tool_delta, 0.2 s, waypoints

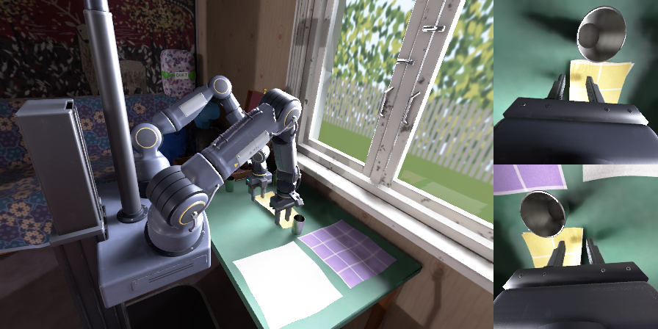R 186 645 803, 4 100 2, -86 4 -51, 41. L 93 645 961, 4 100 2, 86 -4 51, 40. Base. Camera 669, 3 45 89, 100 -6 0

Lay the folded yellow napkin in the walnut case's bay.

R500500496500500500500 L500500496497500500500 B500500500
